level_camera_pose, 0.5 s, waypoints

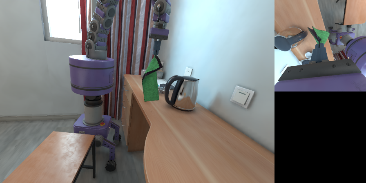R 109 28 740, 0 100 0, -100 0 -8, 4. Base. Camera 1118, 4 35 94, 99 -11 0
R527507435500600500400500492004 B500500500

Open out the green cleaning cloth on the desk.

R527507435500600500400500492005
